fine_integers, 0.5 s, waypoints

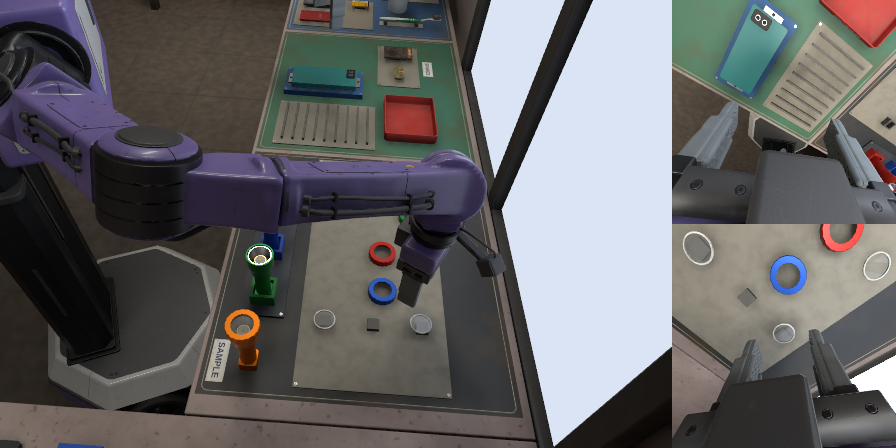R 513 -524 101, -1 1 -100, 80 60 0, 52. L 581 82 230, 0 0 -100, 0 -100 0, 94. Base. Camera 224 -873 722, 26 60 -75, 94 -35 4
51299,-52389,10082,-13938,-28019,-150,5233,58092,8184,23008,-31410,1,-15,9400,0,0,0

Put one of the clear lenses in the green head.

52539,-54793,3728,-14027,-28166,-17,5233,58112,8217,23010,-31413,0,0,9400,5,1,3
